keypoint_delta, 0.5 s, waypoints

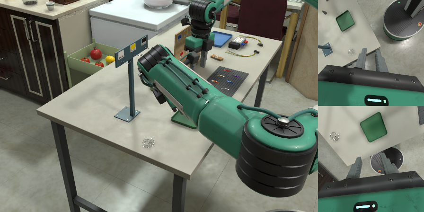R 150 535 1058, 0 100 0, 72 -1 69, 48. L 69 513 761, 34 85 41, 38 27 -88, 22. Camera 811, 1 56 83, 100 -1 0

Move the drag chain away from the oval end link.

R394620394487501518510501484 L477621461516448581482452556
